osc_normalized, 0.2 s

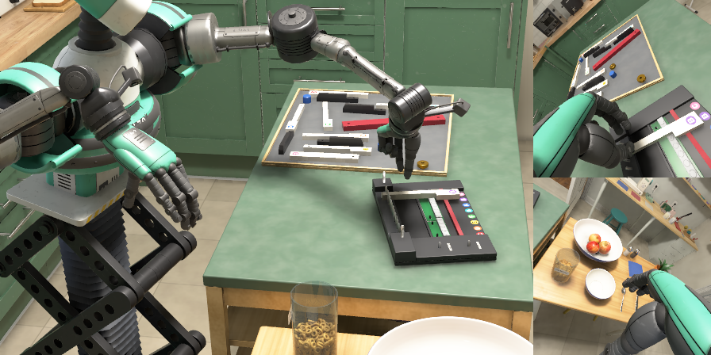R 403 -331 269, 0 0 -100, 100 1 0, 96, tips 15 -12 123, 21 106 124, 4 106 125, -13 107 122, -28 104 102. L 586 271 88, 1 4 -100, 50 -87 -3, 17, tips 15 -31 125, 24 -63 125, 6 -63 125, -10 -40 66, -22 -39 59. Base. Camera 1098 -1282 915, -42 78 -46, 89 45 -4

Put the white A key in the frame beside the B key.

[0.000, 0.002, 0.001, 0.000, 0.000, 0.000, -1.00, 0.000, 0.000, 0.000, 0.000, 0.000, 0.000, 0.000, 0.000, 0.000, 0.000, 0.000, 0.000, 0.000, 0.000, 0.000, 0.000, 0.000, 0.000, 0.000, 0.000, 0.000, 0.65, 0.000, 0.000, 0.000, 0.000, 0.000, 0.000, 0.000, 0.000, 0.000, 0.000, 0.000, 0.000, 0.000, 0.000, 0.000, 0.027, -0.115, 0.000]
